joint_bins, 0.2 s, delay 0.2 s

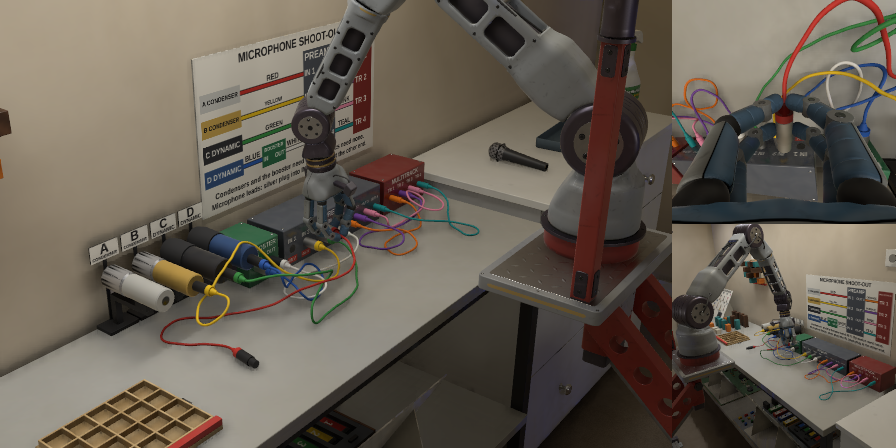R joints -13 45 108 -19 33 -50, 702 75 119, -4 -19 -98, 17 97 -20, 1, tips 19 -8 146, 18 9 146, -18 15 146, -18 -15 146. Torso joints 549. Base. Camera -308 1359 866, 56 -72 -41, -79 -62 0

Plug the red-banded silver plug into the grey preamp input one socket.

128 140 120 122 125 132 0 128 128 128 128 128 128 128 128 128 128 128 128 128 128 128 128
